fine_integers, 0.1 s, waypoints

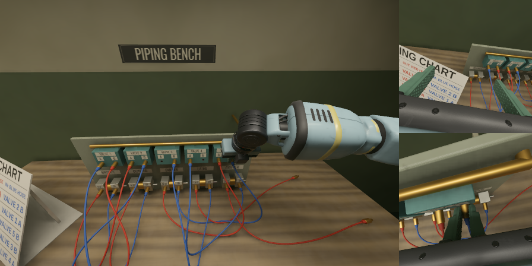R 556 -125 1071, 47 2 -88, 4 -100 -1, 14. L 359 515 1252, 83 -9 -55, -11 -99 0, 110. Base. Camera 167 0 1406, 87 0 -49, 0 -100 0
55634,-12513,107111,-30308,-609,-7627,1427,35865,51534,125192,27185,-1496,14716,11000,0,0,0

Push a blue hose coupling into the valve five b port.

55717,-12568,107201,-30228,-513,-7840,0,36034,51561,125216,27129,-1499,14825,11000,25,5,2
